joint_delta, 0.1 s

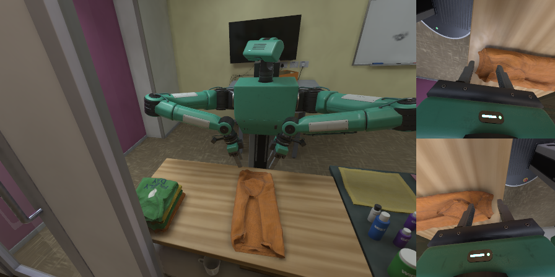R joints 103 45 -109 137 -89 59 -6, 374 -94 878, -4 31 -95, -100 -10 1, 54. L joints 102 38 -106 138 -96 59 16, 365 56 880, 3 -31 -95, 100 9 0, 52. Torso joints 542. Base. Camera 1184 16 1458, -83 -28 -48, -28 96 -7

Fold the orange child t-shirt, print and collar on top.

R490495496495488496502504 L490498493498484497502500 B500500500
